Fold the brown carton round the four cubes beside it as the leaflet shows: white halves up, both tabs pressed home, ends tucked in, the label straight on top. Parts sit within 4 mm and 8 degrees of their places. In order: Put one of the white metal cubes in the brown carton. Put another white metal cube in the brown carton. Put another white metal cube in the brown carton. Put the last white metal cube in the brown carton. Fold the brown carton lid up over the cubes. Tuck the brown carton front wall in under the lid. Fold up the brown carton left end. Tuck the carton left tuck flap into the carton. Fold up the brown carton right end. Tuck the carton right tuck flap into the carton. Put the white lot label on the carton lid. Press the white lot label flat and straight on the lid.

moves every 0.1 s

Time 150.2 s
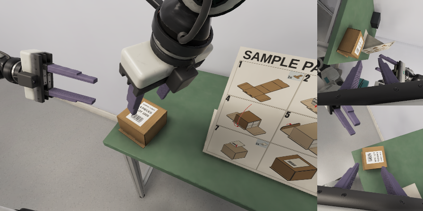C546 R493563313473591533578500562070e579483263 L456568328596522485525409534050e369540268 E514546

hold
hold
hold
hold
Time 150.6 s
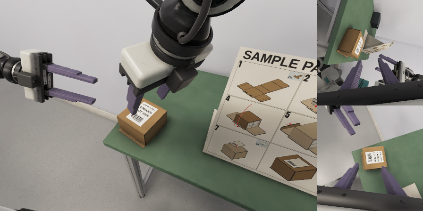C546 R493563313473591533578500562070e579483263 L456568328596522485525409534050e369540268 E514546

done
